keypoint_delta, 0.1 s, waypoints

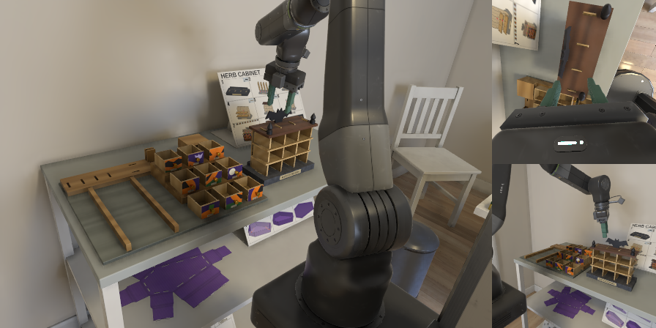R 123 300 1004, -3 97 24, 82 16 -55, 53. Base. Camera 547, 3 45 89, 100 -7 0

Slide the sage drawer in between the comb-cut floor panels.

R497508447484485517497492545 B500500500
